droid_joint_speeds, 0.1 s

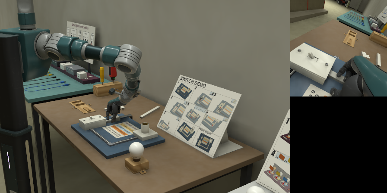R joints 41 86 -84 110 128 -37 -69, 302 -262 26, -23 17 -96, 47 88 4, 17, tips 15 25 125, 15 70 126, 7 43 74, -10 40 66, -21 39 60. Torso joints 777. Base. Camera -1096 -1207 688, 84 44 -31, 46 -89 -1

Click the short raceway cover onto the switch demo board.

[0.15, 0.14, 0.16, 0.33, -0.49, -0.01, 0.30, 0.79, 0.001, -0.013, 0.001, 0.002, 0.010, 0.000, 0.000, 0.000, 0.000, 0.000, 0.000, 0.000, 0.000, 0.000, 0.000, 0.002, 0.000, 0.000, 0.00]
